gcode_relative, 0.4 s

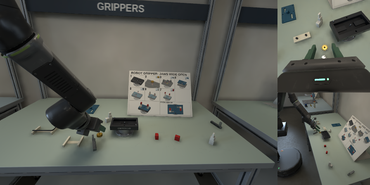R 601 -202 52, 69 -16 -70, -22 -97 0, 54. Base. Camera 111 -390 396, 95 0 -32, 2 -100 4

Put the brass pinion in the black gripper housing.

G91 G1 X11.9 Y-2.6 Z-26.4 A0.1 B0.1 C-0.6 S48.0
